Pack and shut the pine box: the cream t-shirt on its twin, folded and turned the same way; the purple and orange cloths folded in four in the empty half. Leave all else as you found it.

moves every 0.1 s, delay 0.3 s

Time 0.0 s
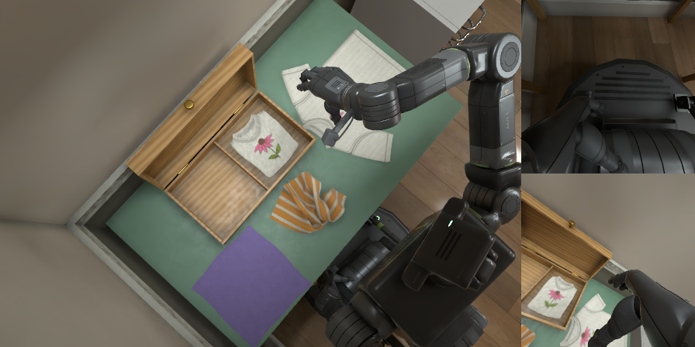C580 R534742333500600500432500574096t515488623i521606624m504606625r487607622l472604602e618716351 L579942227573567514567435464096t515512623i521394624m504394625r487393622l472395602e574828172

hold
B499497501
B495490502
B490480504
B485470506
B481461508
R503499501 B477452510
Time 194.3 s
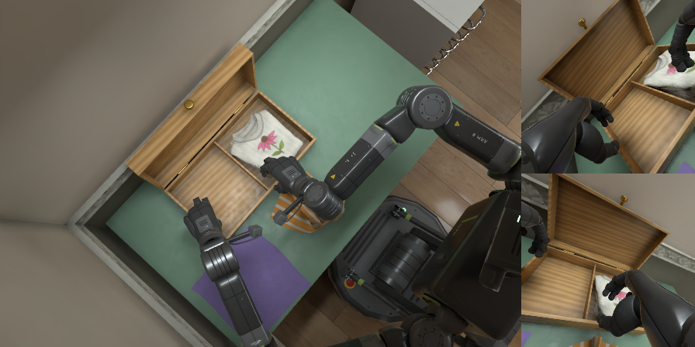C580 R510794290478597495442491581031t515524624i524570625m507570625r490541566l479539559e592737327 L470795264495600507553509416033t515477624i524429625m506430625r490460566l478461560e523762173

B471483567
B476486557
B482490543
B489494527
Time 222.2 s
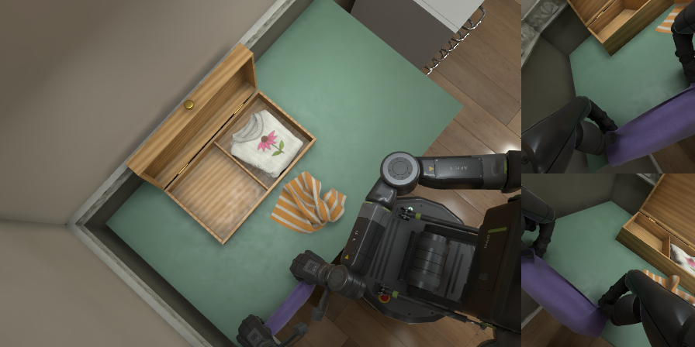C580 R530826233503597477418516555000t516541624i525547625m506549625r490543556l478542551e590777299 L500826198512599490575485436000t515463624i524452625m506452625r490457556l478459551e572772138

R485499516500502498500e497487501 L486499514499500499500
R485498516500502499500e498489500 L486498514499500499500
R486499515499502499500 L486499514499500499500
R486499515499501499500 L486499513499500499500
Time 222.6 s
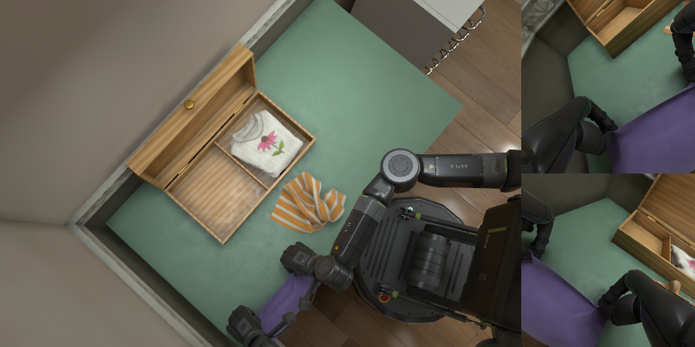C580 R523826238505597476419518556000t516542624i525547625m506548625r490543556l478542551e589774301 L493827204513598488574482436000t515463624i524452625m506452625r490457556l478459551e566773146

R486499514499501498500 L486499513498500499500
R487499513 L486498513
R487499513499502499500 L487498513499500499500
R488499514 L488498512499500499500
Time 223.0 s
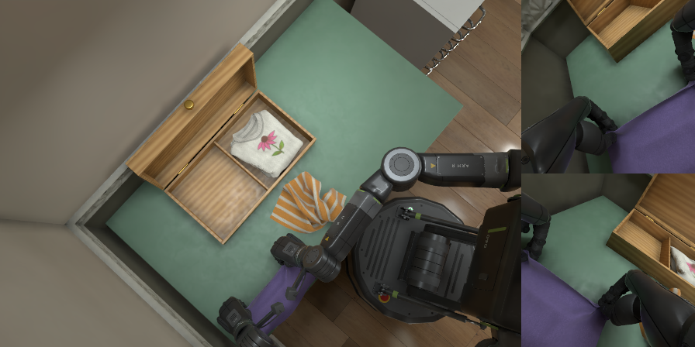C580 R517826244507597475421521558000t516542624i525547625m506548624r490543556l478542551e588772300 L487827209516598487574480436000t515463624i524452625m506452625r490457556l478459551e561774155

R488498513500502499500 L488498512
R489498512500501499500 L489499511499500499500
R490498511499501499500 L489498511
R490499511499501499500 L490498510499500500500
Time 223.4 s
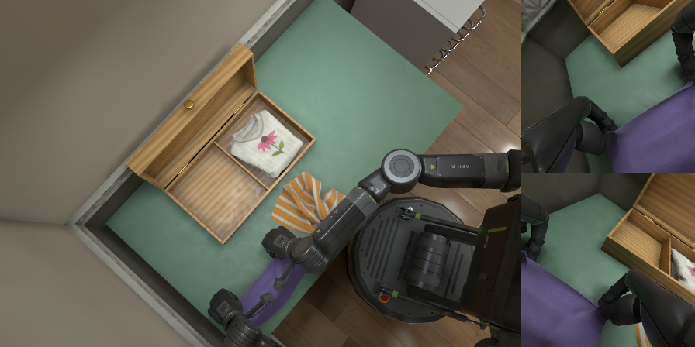C580 R512826249508596474423522559000t517542624i525548625m506548625r490543556l478542551e588772299 L482827214517597485574478436000t515463624i524452625m506452625r490457556l478459551e557773164

R491499510 L491498509499500500500
R495499506500501500500 L495498506
hold
hold
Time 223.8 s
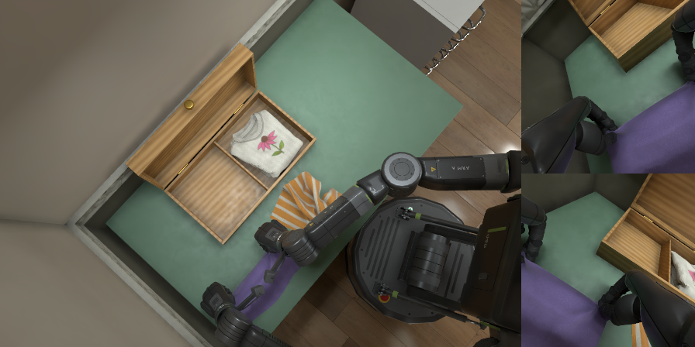C580 R507826252509596473424524560000t516542624i524546624m506548624r490543556l478542551e588771296 L477827218518597484573476436000t515463624i524452625m506452625r490457556l478459551e554772174

hold
Rt503529485i495488494m499488492r500500501 Lt504469485i494515493m498513492r500500501
Rt501512494i498500499m500500497r500499502l501499503 Lt502485494i498500499m499500497r500501504l500501501
Rt499491500i500515501m501515501r500498505l501498507 Lt500504499i500486500m500485500r500502508l501502506
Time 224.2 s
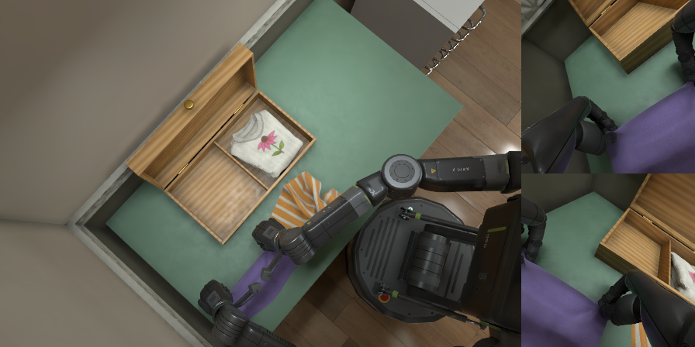C580 R506826253509596473424524561000t516542623i524546624m506548624r490543556l478542551e588771296 L477826218518597484573476436000t515463624i524452625m506452625r490457556l478459551e554772175

Rt499482501i502517500m501518501r500498508l500498505 Lt499512501i500485501m500481501r500502505l500502505
Rt498478502i502517499m501518501 Lt499516501i500482499m500482501r500500502l500501503
Rt499488501i500510499m500509500r500500504l500500502 Lt500510501i499490500m500491501r500500502l500500502
Ri499503500m500503500r500500502 Lt500503500m500498500
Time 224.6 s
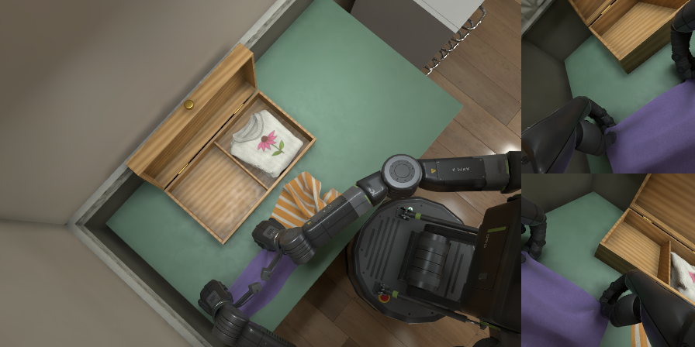C580 R506826253509596473424524561009t516536623i524560626m506561625r490541562l479540557e588771296 L476827218518597484573476436011t515466623i524441625m506439625r490459562l479461556e554772175

Rt500501500m500499500
Rl501500501 Lt500499500i500501500r500500502l501500502
hold
hold
R497491505 L497491505r500501501
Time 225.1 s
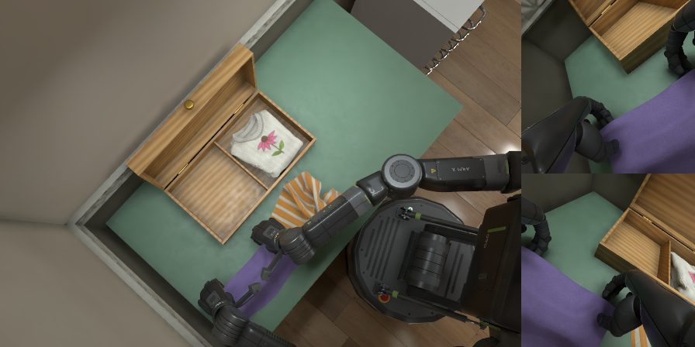C580 R506826253509596473424524561028t515525624i523569625m507568625r490540566l479539559e588771296 L476827218518597484573476436029t515475624i523431625m506431625r490459565l479461559e554772175

R494483508 L494484508500499500500
R494478507500497502500 L495478508502497500500
R498479504500493504500 L500478503504493501500
R499478501500490506500e499488518 L503477500507491501500
R501479500500490507500e499485519 L504478499508490502500e502495479
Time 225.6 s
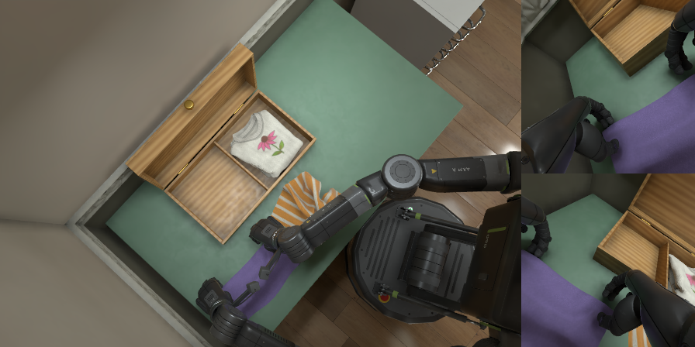C580 R504822255509596473424524561028t515525624i523569625m507568625r490540566l479539559e587768296 L474823220519597485574476437028t515475624i523432625m506431625r490460566l479461559e553769179

R501486500e500489512 L504485500
R502493501500497502500 L503492500502497500500
hold
hold
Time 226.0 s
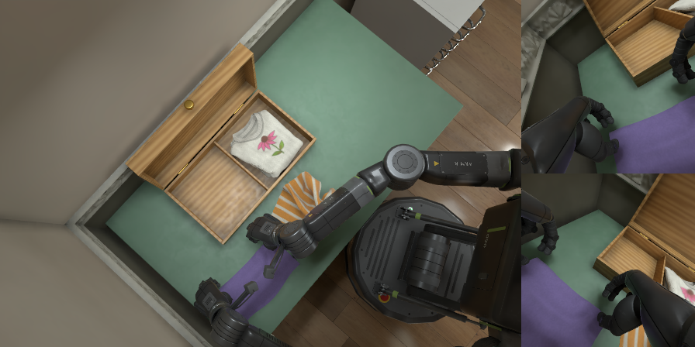C580 R503815255504596474415517550028t515525624i523569625m507568625r490540566l479539559e587763303 L475815220518598496581483445028t515475624i523432625m506431625r490460566l479461559e554767171

hold
R501492499499495503500t500493500i500506500m500507500 L505491500503495501500t500506500i500494500m500494500
R501486498498490505500t500488500i500512500m500512500 L509485499506490502500t500512500i500488500m500489500
R500485497498487506500t500484500i500516500m500516500 L515486497508488503500t500516500i500484500m500485500
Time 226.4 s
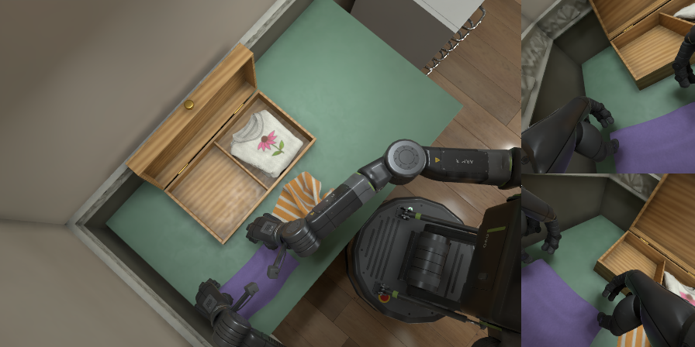C580 R503814255504596474415517549028t515525624i523569625m507568625r490540566l479539559e587763304 L475814221518598497582483445028t515475624i523432625m506431625r490460566l479461559e554767171

R500491494497485505500t500486500i500514500m500514500 L520491497507487503500t500515500i500486500m500486500
R499495493496484505500i500508500 L523494497507487503500
R499495493496484505500e502500508 L523494498507486503500
R499495494496485505500e501496507 L523495498507487502500t500501500
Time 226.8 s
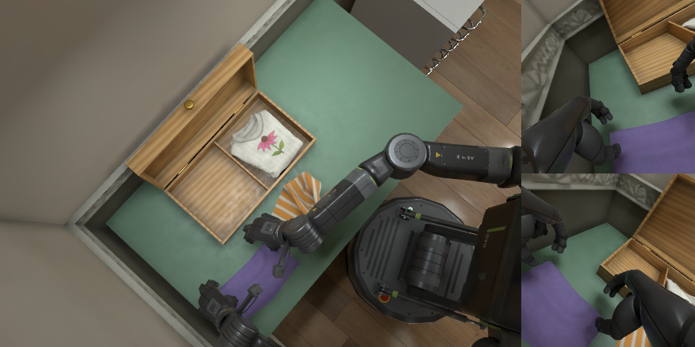C580 R503810254502596472408512537056t515512624i523583625m507583625r490540566l479539559e588763309 L479810220515599506589489455056t515488624i523418625m506418625r490460566l479461559e558769160

R500494493496485505500e501497505 L524495497507487502500
R500495493496485505500 L524495497508487502500
R500494493496485505500 L523494497508487503500
R499496493497485504500e500502499 L522495498507487503500
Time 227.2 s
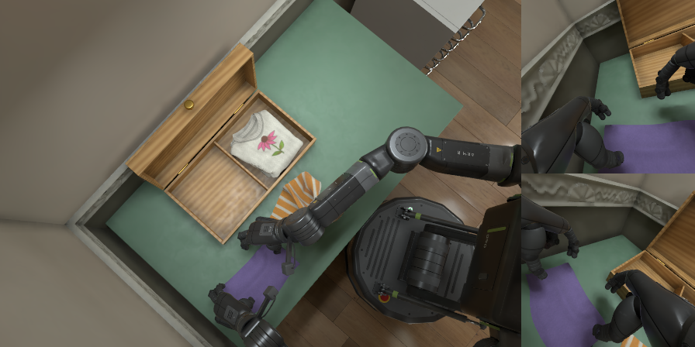C580 R502808250502595468401508515068t515506624i523588625m507589625r490540566l479539559e588763312 L487808220509598518596497472068t515495624i523412625m506412625r490460566l479461559e564770148

R499495494497485504500e499499498 L521495498506487502500
R499495494497486504500e499500497 L520495498506488502500
R500495494496487504500e500502497 L520495498506489502500
R500496494497487504500e499501494 L519496498506489502500
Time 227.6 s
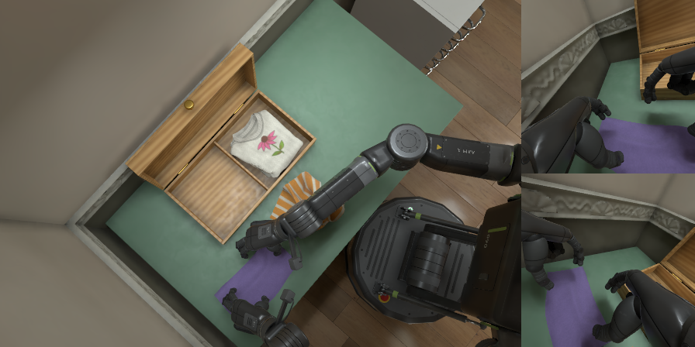C580 R501807247504593464400502494068t515505624i523588625m507589625r490540566l479539559e589763313 L496807219500596529599503489068t515495624i523412625m506412625r490460566l479461559e570771140

R500495494497488504500e499502493 L518496498505490502500
R500496495497489504500e499503493 L516497498504491502500
R500496496497491503500e499503493 L514497499504492502500
L509498500
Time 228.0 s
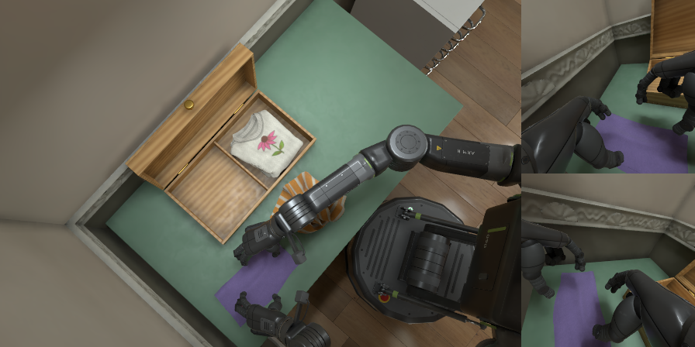C580 R501806244506592461403496476068t515505624i523588625m507589625r490540566l479539559e588764311 L503805218492593536600506506068t515495624i523412625m506412625r490460566l479461559e574771135

hold
L501498501
hold
hold
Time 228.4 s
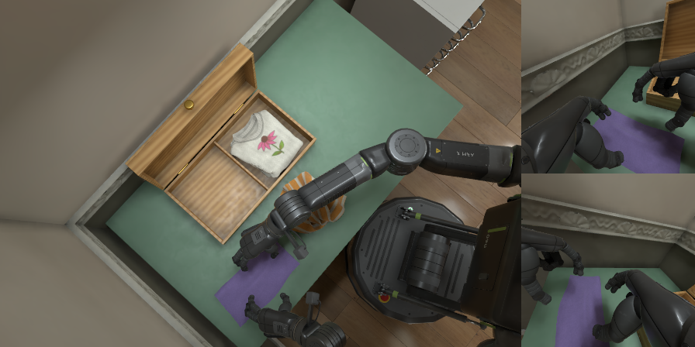C580 R500805243507591459406492466068t515505624i523588625m507589625r490540566l479539559e588765310 L507805218487591539599508515068t515495624i523412625m506412625r490460566l479461559e576771133

L501498501
R502499503 L501498503 B500500502
R503499505 L501498505500501500500 B501499504
R503499507500501500500 L501499507 B502499507
R503498510500502500500 L501499509500502500500 B502499509
R503499513500503500500 L501499511500503500500 B502499511
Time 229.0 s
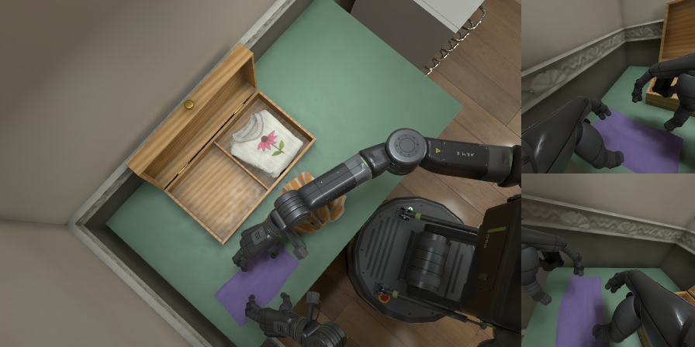C580 R501805243507591459406492466068t515505624i523588625m507589625r490540566l479539559e588765311 L507805218487591539599508515068t515495624i523412625m506412625r490460566l479461559e576771134

R505498513500503500500 L502498512500503500500 B503498513
R506498515500503500500 L502498515500503500500 B503498515
R505498518500504500500 L502499517500503500500 B503497517
R505499519500504500500 L501499518500504500500 B503497519
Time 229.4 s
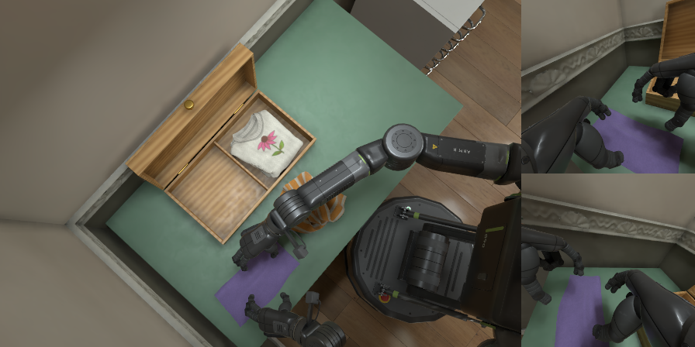C580 R501805243507591459406492466068t515505624i523588625m507589625r490540566l479539559e586765314 L507805218487591539599508515068t515495624i523412625m506412625r490460566l479461559e576772134

R506498520500504501500 L502498519500504500500 B504497520
R506499522500504500500 L501498521500505500500e490501512 B505497522
R506499523500505500500 L501499522500505500500e490500512 B505497522
R506499523500505500500 L501499523500505501500 B505497523
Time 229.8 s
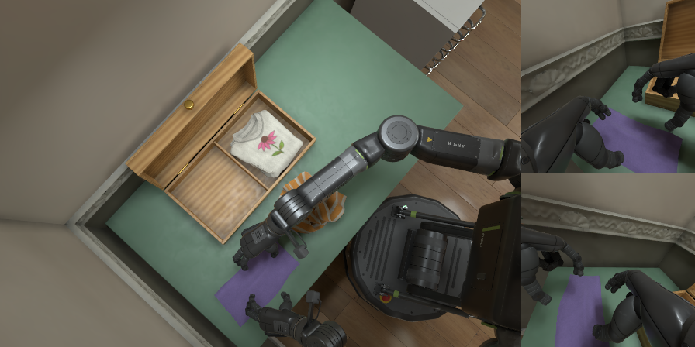C580 R501805243507591459406492466068t515505624i523588625m507589625r490540566l479539559e583764320 L507804219487591539599508515068t515495624i523412625m506412625r490460566l479461559e578774135

R507499524500505500500 L502499523500505501500 B505497524
R508498525500505500500e507495523 L503499524500505500500 B505497525
R507498525500505500500 L502499524500505500500 B505497525
R507499526500505500500 L502499524500505500500 B505496525
